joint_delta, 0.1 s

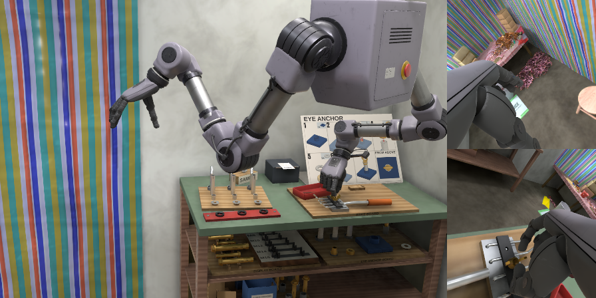R joints -24 37 108 71 -80 -92, 234 -337 58, 1 0 -100, -11 99 0, 9, tips 16 29 108, 22 63 110, 5 43 74, -11 40 66, -27 38 60. L joints 26 2 115 -26 -109 32, 507 353 383, 5 0 -100, -68 -73 -4, 96, tips 15 12 123, 26 -105 124, 5 -106 125, -16 -106 122, -40 -102 103. Torso joints 766. Base. Camera -596 1169 704, 65 -70 -28, -73 -69 3

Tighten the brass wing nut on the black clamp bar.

R571438469434315355501t499500500i500500499m500500500r500500500l500500500 L499500501501499501500 B500500500
